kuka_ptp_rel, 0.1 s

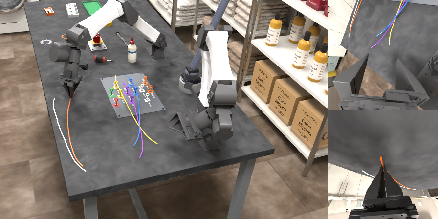R joints 31 49 60 49 80 -33, 511 -25 17, 23 34 -91, -90 43 -7, 3. L joints -77 -19 137 75 51 22, 199 367 113, 58 -31 -75, -81 -32 -49, 75. Camera 593 1332 940, -27 -76 -59, -95 30 6

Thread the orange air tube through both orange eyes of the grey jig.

R: PTP_REL {A1 -0.29, A2 -1.62, A3 1.92, A4 1.68, A5 -0.29, A6 -2.91}
R: GRIP(2.4)
